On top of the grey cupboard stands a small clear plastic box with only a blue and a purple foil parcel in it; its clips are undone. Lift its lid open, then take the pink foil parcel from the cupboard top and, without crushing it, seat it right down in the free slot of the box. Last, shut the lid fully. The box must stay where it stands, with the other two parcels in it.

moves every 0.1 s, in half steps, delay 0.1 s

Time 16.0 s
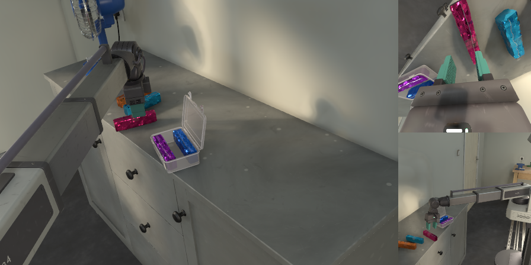C532 R442646522498599515484485598042e440598490

R480502516484482496500
R489500511489488497500
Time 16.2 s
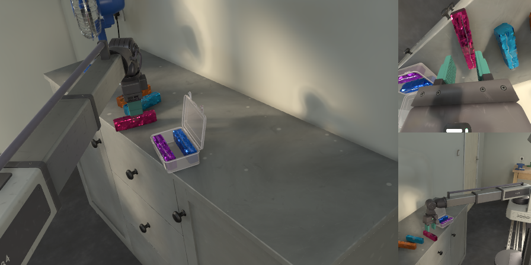C532 R439646525498600506475494597042e437598497

R492500508493492498500
hold
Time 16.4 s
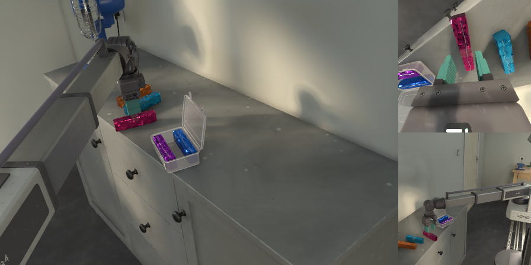C532 R438646526500600502470498595042e435598500

hold
hold
